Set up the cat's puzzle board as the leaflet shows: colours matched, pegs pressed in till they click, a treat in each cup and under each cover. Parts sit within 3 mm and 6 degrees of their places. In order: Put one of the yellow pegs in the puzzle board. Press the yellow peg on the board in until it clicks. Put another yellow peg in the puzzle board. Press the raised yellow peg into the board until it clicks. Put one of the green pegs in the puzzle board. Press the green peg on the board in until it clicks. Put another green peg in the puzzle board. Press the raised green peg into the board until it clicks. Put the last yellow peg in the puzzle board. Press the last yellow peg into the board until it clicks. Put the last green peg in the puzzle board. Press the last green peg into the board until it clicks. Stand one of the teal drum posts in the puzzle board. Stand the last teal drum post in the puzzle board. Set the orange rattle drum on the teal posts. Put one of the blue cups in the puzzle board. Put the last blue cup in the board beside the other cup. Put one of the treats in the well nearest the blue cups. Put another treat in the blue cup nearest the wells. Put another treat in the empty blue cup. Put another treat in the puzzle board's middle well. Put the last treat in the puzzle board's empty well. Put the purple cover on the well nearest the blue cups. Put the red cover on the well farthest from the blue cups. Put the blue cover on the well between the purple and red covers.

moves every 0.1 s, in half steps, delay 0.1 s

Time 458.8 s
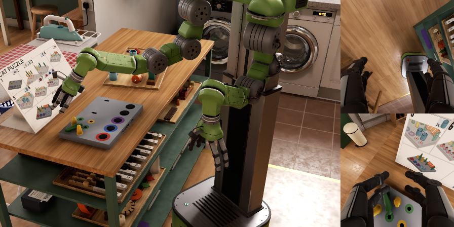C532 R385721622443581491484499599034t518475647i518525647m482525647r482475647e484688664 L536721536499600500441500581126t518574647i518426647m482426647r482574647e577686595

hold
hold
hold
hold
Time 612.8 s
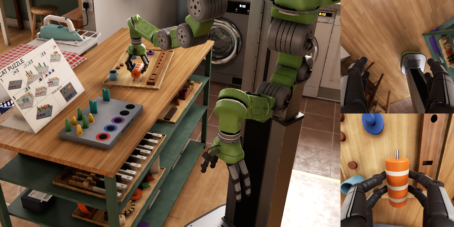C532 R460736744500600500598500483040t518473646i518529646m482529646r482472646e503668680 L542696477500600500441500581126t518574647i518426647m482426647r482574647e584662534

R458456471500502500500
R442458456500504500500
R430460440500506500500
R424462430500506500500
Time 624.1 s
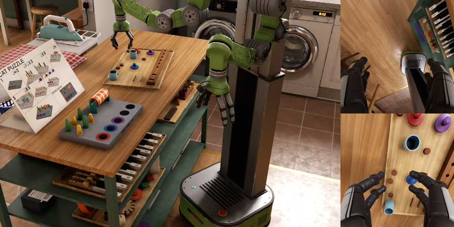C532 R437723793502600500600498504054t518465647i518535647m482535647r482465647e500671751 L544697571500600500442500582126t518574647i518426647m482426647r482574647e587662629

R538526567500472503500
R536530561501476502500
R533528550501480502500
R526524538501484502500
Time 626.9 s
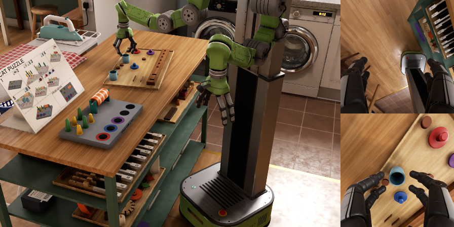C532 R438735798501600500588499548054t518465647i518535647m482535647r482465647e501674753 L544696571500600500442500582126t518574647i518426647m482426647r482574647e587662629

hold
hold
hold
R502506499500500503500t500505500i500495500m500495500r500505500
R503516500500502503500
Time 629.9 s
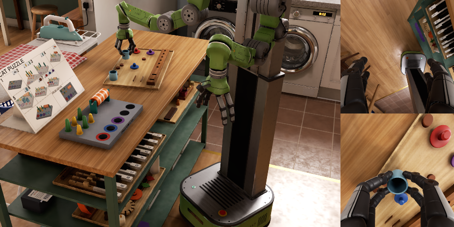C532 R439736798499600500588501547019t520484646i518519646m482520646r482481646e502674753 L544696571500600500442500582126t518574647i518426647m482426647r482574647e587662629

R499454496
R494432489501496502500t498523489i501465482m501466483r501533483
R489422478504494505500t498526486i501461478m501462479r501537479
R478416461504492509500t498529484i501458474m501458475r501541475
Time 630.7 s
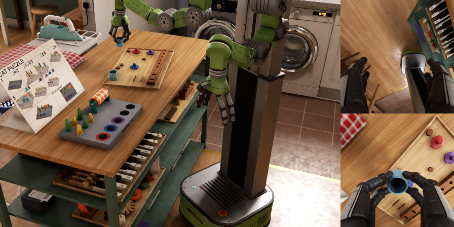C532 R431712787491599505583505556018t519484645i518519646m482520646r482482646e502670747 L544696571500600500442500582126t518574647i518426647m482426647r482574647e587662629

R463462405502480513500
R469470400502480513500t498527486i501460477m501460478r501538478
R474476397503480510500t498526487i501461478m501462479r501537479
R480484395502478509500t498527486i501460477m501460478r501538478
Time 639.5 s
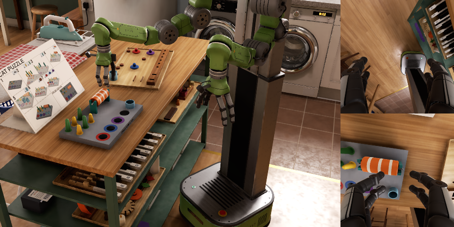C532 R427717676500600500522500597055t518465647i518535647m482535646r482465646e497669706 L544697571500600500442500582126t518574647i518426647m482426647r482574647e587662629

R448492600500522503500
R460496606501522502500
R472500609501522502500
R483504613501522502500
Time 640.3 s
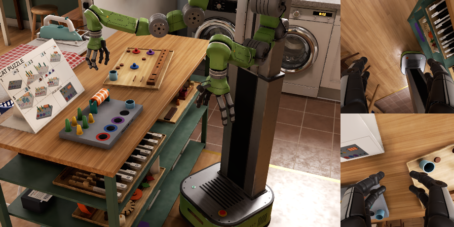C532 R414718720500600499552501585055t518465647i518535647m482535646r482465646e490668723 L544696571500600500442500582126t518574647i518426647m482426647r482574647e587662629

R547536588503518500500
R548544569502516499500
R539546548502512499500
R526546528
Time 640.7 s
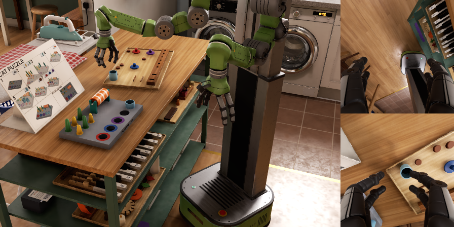C532 R422725739500600500563501577055t518465647i518535647m482535646r482465646e498674730 L544696571500600500442500582126t518574647i518426647m482426647r482574647e587662629

R515540514500504500500
R509528506500502500500
R505514504
hold
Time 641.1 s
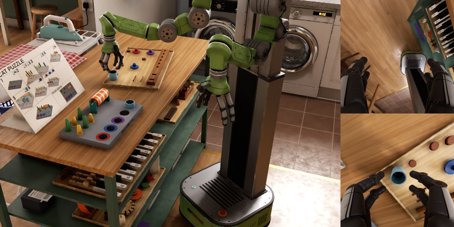C532 R426734743500600500566500575055t518465647i518535647m482535646r482465646e502678731 L544696571500600500442500582126t518574647i518426647m482426647r482574647e587662629

hold
R502498499
hold
hold
hold
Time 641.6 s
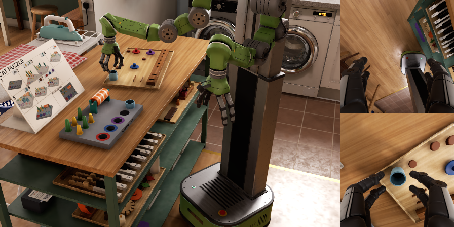C532 R426735743500600500566500575055t518465647i518535647m482535646r482465646e502678731 L544696571500600500442500582126t518574647i518426647m482426647r482574647e587662629

R503498500
hold
R504498499
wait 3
R506506501t500505500i500495500m500495500r500505500
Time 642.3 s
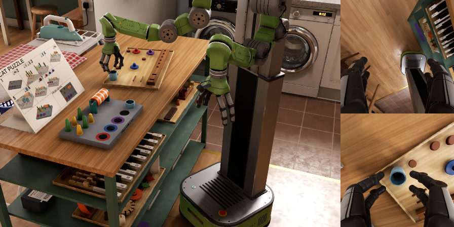C532 R426735743500600500566500575055t518465647i518535647m482535646r482465646e502678731 L544696571500600500442500582126t518574647i518426647m482426647r482574647e587662629

R508514501
R507522500t500505500i500495500
R504526499t500505500i500495500m500495500r500505500
R503524500t500505500i500495500m500495500r500504500
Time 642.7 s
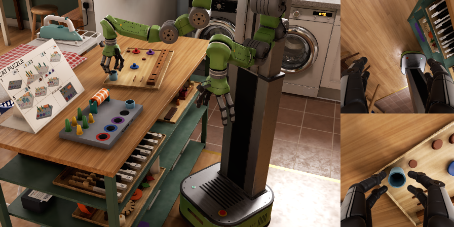C532 R427738743500600500566500575045t518470647i518531647m482531646r482469646e503679731 L544696571500600500442500582126t518574647i518426647m482426647r482574647e587662629

R503516500t500505500i500495500r500504500
Rt500505500i500495500m500495500r500504500
Rt500505500i500495500m500496500r500504500
R502498499t500505500i500495500m500496500r500504500
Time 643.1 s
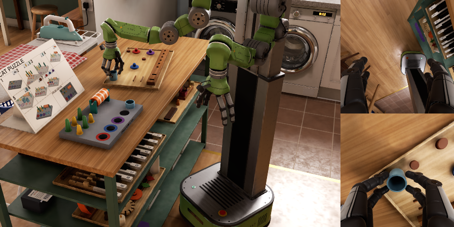C532 R427741743500600500566500575033t518476647i518525647m482526646r482474646e503680731 L544696571500600500442500582126t518574647i518426647m482426647r482574647e587662629

Rt500505500i500495500m500496500r500504500
Rt500505500i500499500m500496500r500504500
Rt500500499m500499500r500504500
Rt500499499m500501500r500504500
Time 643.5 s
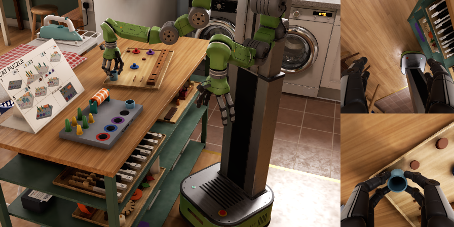C532 R427741743500600500566500575027t518480647i518523647m482523647r482478646e503680731 L544696571500600500442500582126t518574647i518426647m482426647r482574647e587662629

Rt500507498i500491497m500492498r500507498
R503494500t500520493i500474490m500474490r500523491
R503490500t500526489i500465483m500464483r500533483
R501482502
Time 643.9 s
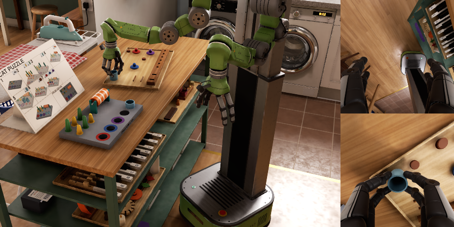C532 R427741743500600500566500575021t519482646i518520646m482521646r482480646e503680731 L544696571500600500442500582126t518574647i518426647m482426647r482574647e587662629

R503478500r500532484
R503474500t499523489i500467483m500466483r500533483
R503474500i500466482m500465482r500534482
R503482500t498524489i500465482r500535482
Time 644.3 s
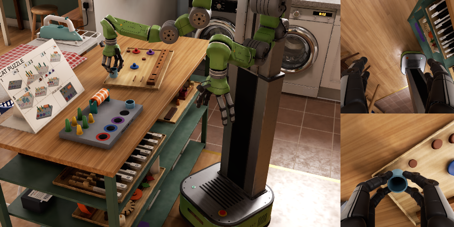C532 R427736743500600500566500575019t520484645i518519646m482520646r482481646e503679731 L544696571500600500442500582126t518574647i518426647m482426647r482574647e587662629

Ri500466482m500463480r500537480
Rt497521489i500465481m500462479r500537479
Ri500464480m500461478r500538478
R500496500t497523487m501460477
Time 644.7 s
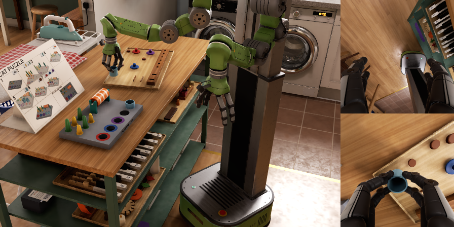C532 R427735743500600500566500575016t520486645i518518645m482520646r482480646e503679731 L544696571500600500442500582126t518574647i518426647m482426647r482574647e587662629

R496480495501498502500i501463478
R490462487501494502500t497524487i501462478m501459476r501539478
R477450470500486503500i501461477m501459476r501539477
R464446452500478503500t497525486i501461476m501458475r501540476
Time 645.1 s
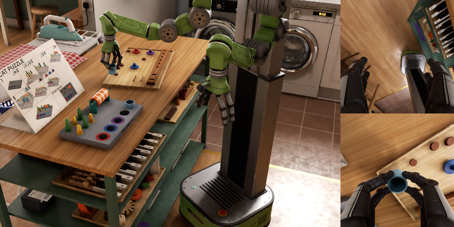C532 R425730741499600500564500577015t520486645i518518645m482520646r482480646e502677730 L544696571500600500442500582126t518574647i518426647m482426647r482574647e587662629

R455450434501470504500i501460476m501458475r501541476
R452454421501464504500t497526485i501459475m501457474r501542475
R456462413500462503500i501459475m501456473r501542474
R461466409500462503500
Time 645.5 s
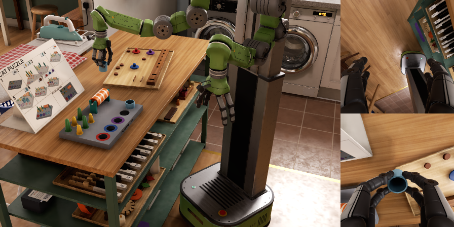C532 R415720727497600500545501590015t520487645i518518645m482520646r482481646e495671726 L544696571500600500442500582126t518574647i518426647m482426647r482574647e587662629

R470470405500462503500
R480472405500464503500i501459475m501456473r501542474
R490476404500464503500i501459475m501456473r501542474
R499478403500462503500i501459475m501456473r501542474
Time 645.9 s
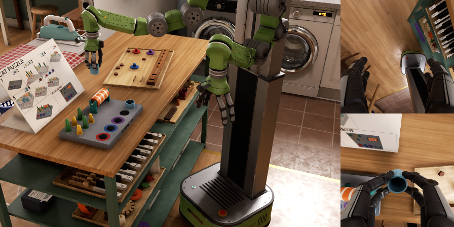C532 R409715707496600500519501598015t520487645i518518645m482520646r482481645e488666718 L544696571500600500442500582126t518574647i518426647m482426647r482574647e587662629

R509480403500462503500i501459475m501456473r501542474
R517482404498462501500i502459475m502456473r502542474
R527486407500462500500i502459475m502456473r502542474
R537490409500462500500i502459475m502456473r502542474
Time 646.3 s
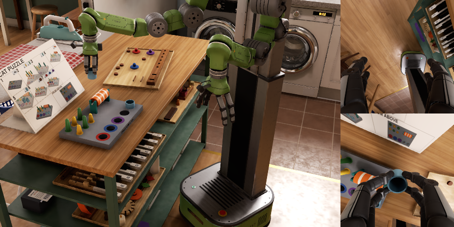C532 R410711686495600499491501600015t520487645i518518645m482520646r482481645e487662710 L544696571500600500442500582126t518574647i518426647m482426647r482574647e587662629

R547492414500462500500i502459475m502456473r502542474
R554494419500464500500i502459475m502456473r502542474
R563498424502464499500i502459475m502456473r502542474
R571506431500462497500i502459475m502456472r502542474
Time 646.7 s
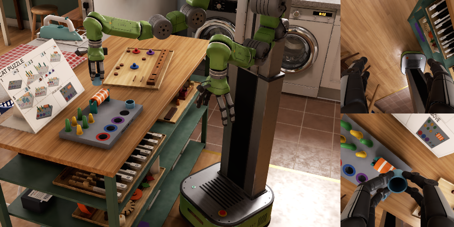C532 R420710668495600498464500593015t520487645i518518645m482520646r482481645e491662702 L544696571500600500442500582126t518574647i518426647m482426647r482574647e587662629

R576512438500462497500i502459475m502456472r502542474
R580520444502462496500i502459475m502456472r502542474
R585532450502464496500i502459475m502456473r502542474
R584546459502466496500i502459475m502456473r502542474
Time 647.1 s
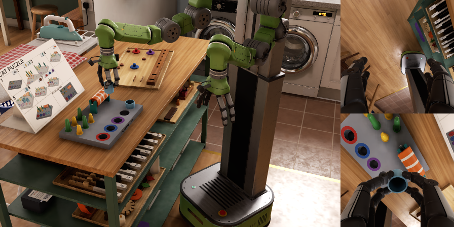C532 R436714655497600499440499580015t520486645i518518645m482520646r482481645e500665698 L544696571500600500442500582126t518574647i518426647m482426647r482574647e587662629

R569558472502474496500i502459475m502456472r502542474
R551564484500480497500i503459475m502456472r502542474
R530560493500488497500i503459475m503456472r503542474
R514550499i503459475m503456472r503542474
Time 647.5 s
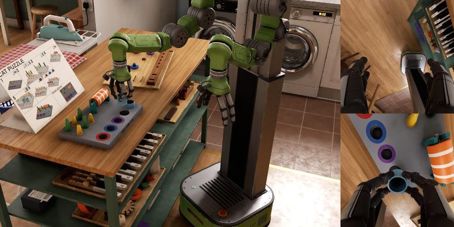C532 R449726649499600500426499567015t520486645i518518645m482520646r482481645e508671698 L544697571500600500442500582126t518574647i518426647m482426647r482574647e587662629

R506534501500498500500i503459475m503456472r503542474
R504520502t496526485i503459475m503456472r503542474
R503508500i503459475m503456472r503542474
R501502502498500501500i503459475m503456472r503542474
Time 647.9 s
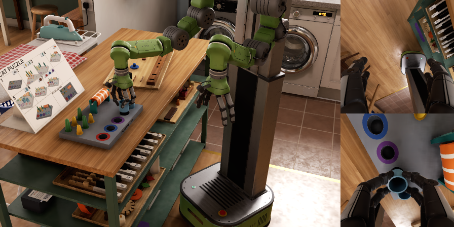C532 R451733648500600501425500566015t520486645i518518645m482520646r482481645e510674698 L544697571500600500442500582126t518574647i518426647m482426647r482574647e587662629

Ri503459475m503456472r503542474
Ri503459475m503456472r503542474
Ri503459475m503456472r503542474
Ri503459475m503456472r503542474
Ri503459475m503456472r503542474
Ri503459475m503456472r503542474
Ri503459475m503456472r503542474
R500498503i503459475m503456472r503542474
Ri504459475m503456472r503542474
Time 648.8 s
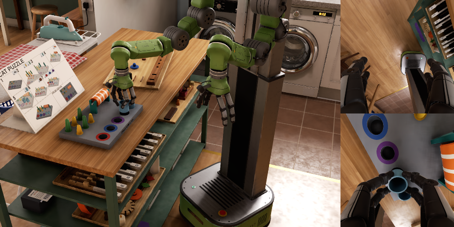C532 R450733648500600500425500566015t520486645i518518645m482520646r482481645e510674698 L544697571500600500442500582126t518574647i518426647m482426647r482574647e587662629

Ri504459475m503456472r504542474
Ri504459475m504456472r504542474
Ri504459475m504456472r504542474
R503502500i504459475m504456472r504542474
R503508500503500500500i504459475m504456472r504542474
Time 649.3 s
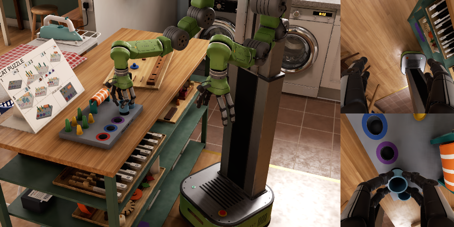C532 R450733648500600500425500566015t520486645i518518645m482520646r482481645e510674698 L544697571500600500442500582126t518574647i518426647m482426647r482574647e587662629

R503512500i504459475m504456472r504542474
R503510500i504459476m504456472r504542474
R501510502i504459476m504456472r504542474
R501510502500500500500i504459475m504456472r504542474
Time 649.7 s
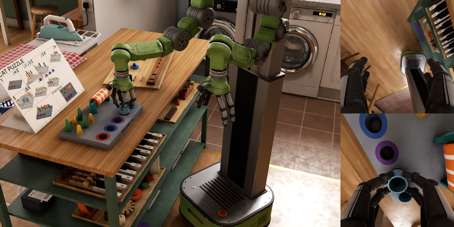C532 R450736648499600502425499566015t520486645i518518645m482520646r482481645e510675698 L544697571500600500442500582126t518574647i518426647m482426647r482574647e587662629

R501514502i504459475m504456472r504542474
R501516502i504460475m504456472r504542474
R501516502i504460475m504456471r504542474
R501514502i504459475m504456471r504542474
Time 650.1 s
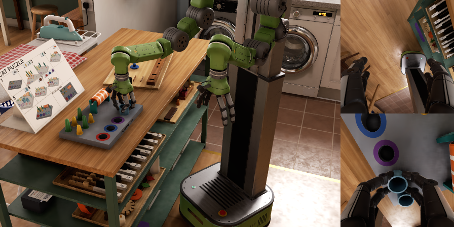C532 R450739648500600502425499566015t520486645i518518646m482520646r482481645e509676697 L544696571500600500442500582126t518574647i518426647m482426647r482574647e587662629

R501512502i504459475m504456471r504542474
Ri504459475m504456471r504542474
Ri504460475m504456472r504542474
Ri505460475m504456472r504542474
Ri505460475m504456471r505542474
Rt498514493i503477490m503475489r503524490
Rt500499500i500499500m500499500r500501500
Ri500501500m500501500r500499500
Rt500499500i500501500m500501500r500499500
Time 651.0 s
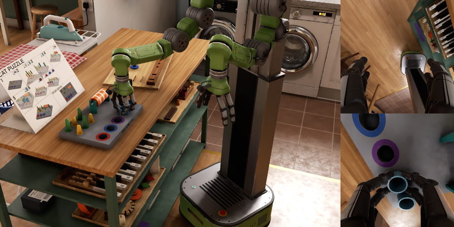C532 R450741648500600502425499566018t520484645i518519646m482522646r482479646e509676697 L544697571500600500442500582126t518574647i518426647m482426647r482574647e587662629

Rt499499500i500501500m500501500r500499500
Rt499498500i500502500m500502500r500499500
Rt499488501i500509500m500508500r500492500
Rt499481501i500515500m500514500r500486500
R501498502t499482500i500513500m500512500r500487500
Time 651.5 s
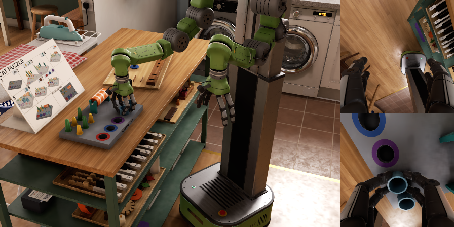C532 R450741648500600502425499566026t520481646i518522646m482525646r482476646e509676697 L544697571500600500442500582126t518574647i518426647m482426647r482574647e587662629

Rt499492500i500506500m500504500r500495500
Rt499500500m500499500
Rr500502500
hold
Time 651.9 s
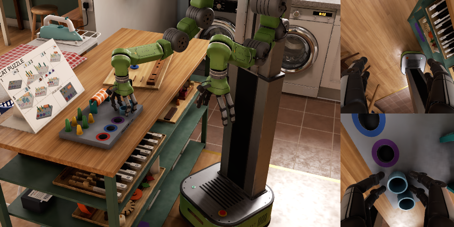C532 R450741648500600502425499566051t518466646i518533646m482534647r482466646e509676697 L544696571500600500442500582126t518574647i518426647m482426647r482574647e587662629

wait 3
R501496502
hold
hold
R501496502
R501490502
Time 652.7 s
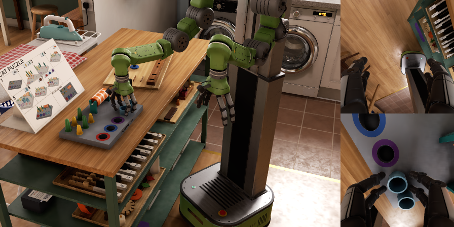C532 R450741648500600502425499566050t518467646i518533646m482534647r482466646e509676697 L544696571500600500442500582126t518574647i518426647m482426647r482574647e587662629

R501482502
R501474502
R502466503
R499456508500502500500
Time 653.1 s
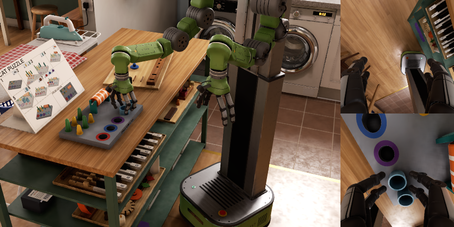C532 R450737648500600501425499566050t518467646i518533646m482534647r482466646e510675698 L544697571500600500442500582126t518574647i518426647m482426647r482574647e587662629

R496446518498506501500
R489440536497510502500
R481444557496518505500
R477454565495520506500
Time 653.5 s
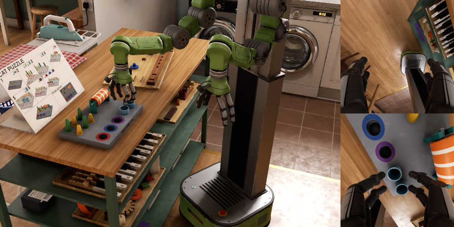C532 R449727652498600500428499569050t518467646i518533646m482534647r482466646e510673700 L544697571500600500442500582126t518574647i518426647m482426647r482574647e587662629

R479468561496520505500
R485482544497514502500
R493492520
R499498506
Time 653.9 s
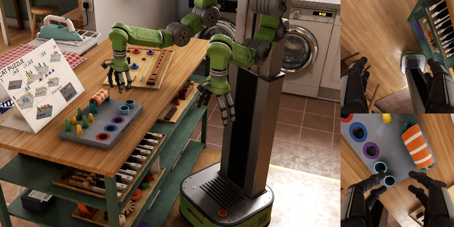C532 R445719663494600497438499578050t518467646i518533646m482534647r482466646e512673706 L544696571500600500442500582126t518574647i518426647m482426647r482574647e587662629

hold
hold
Rt500498501i500502501m500501501r500499501
Rt500488503i500512503m500511503r500489503
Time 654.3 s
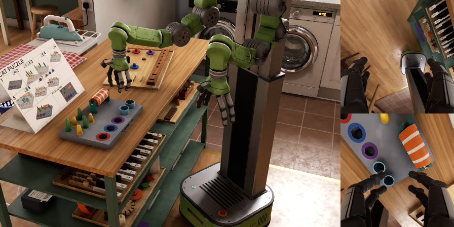C532 R444719664494600497438499578050t518467646i518533646m482534647r482466646e512673706 L544697571500600500442500582126t518574647i518426647m482426647r482574647e587662629

Rt500474503i500526503m500526503r500474503
Rt500468501i500534500m500535500r500466500
Rt500473498i500530497m500530497r500470497
Rt500484497i500518497
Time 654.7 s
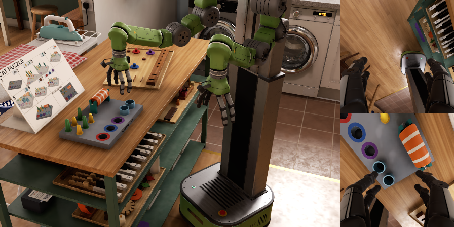C532 R445719664494600497438499578096t518443650i518556650m482556650r482444650e512673706 L544696571500600500442500582126t518574647i518426647m482426647r482574647e587662629

Rt500490498r500492498
hold
Rt500498500
Rt500501500
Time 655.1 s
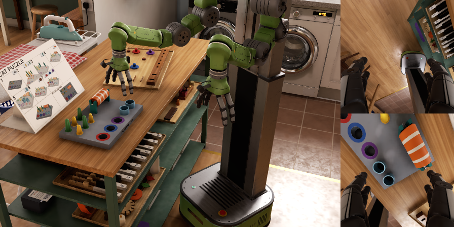C532 R445719664494600497438499578126t518425647i518574647m482573647r482426646e512673706 L544697571500600500442500582126t518574647i518426647m482426647r482574647e587662629

R500500513501504502500t500507500i500495500m500495500r500506500
R495500529501510502500t500512500i500489500m500489500r500512500
R490500553500516500500t500511500i500489500m500489500r500512500
R487504572498522501500t500509499i500489499m500489499r500511499
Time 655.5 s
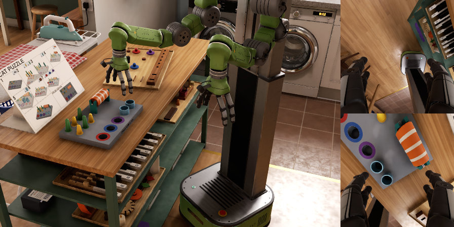C532 R444719666494600498440498580121t518431647i518569647m482568647r482432647e513673707 L544697571500600500442500582126t518574647i518426647m482426647r482574647e587662629

R487508588498528501500t500506500i500489500m500489500r500511500
R485510599498532501500t500506500i500489500m500489500r500512500
R484512605500534500500t500506500i500488500m500488500r500513500
R487514605501536502500t500507500i500489499m500489499r500512497
